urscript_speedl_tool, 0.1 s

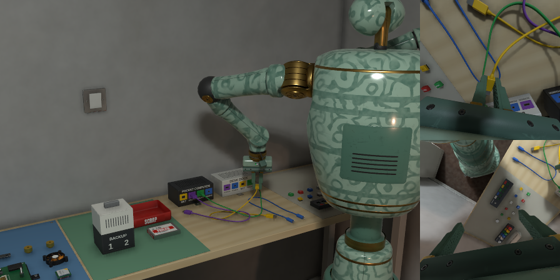R 532 446 1806, 0 100 0, -96 0 27, 110. L 178 733 1846, 1 99 10, -100 0 9, 14. Base. Camera 812, 0 28 96, 100 1 0

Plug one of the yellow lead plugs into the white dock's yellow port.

speedl(in_tool([0.000, 0.000, 0.000, 0.00, 0.00, 0.00]), a=5) # right
rq_move(0) # right
speedl(in_tool([-0.175, 0.037, 0.033, -0.26, -0.15, -1.73]), a=5) # left
rq_move(254) # left
set_base([0.000, 0.000, 0.00])
